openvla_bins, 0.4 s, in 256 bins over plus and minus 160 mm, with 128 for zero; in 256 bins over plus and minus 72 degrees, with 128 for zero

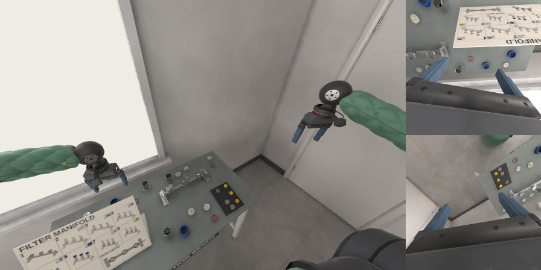R 467 18 612, -7 82 57, -98 7 -21, 110. L -420 236 622, -1 81 58, -96 15 -22, 110. Base. Camera 1712, 0 -81 -58

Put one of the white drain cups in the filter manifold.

115 139 140 128 128 132 255 128 128 128 128 128 128 255 128 128 128
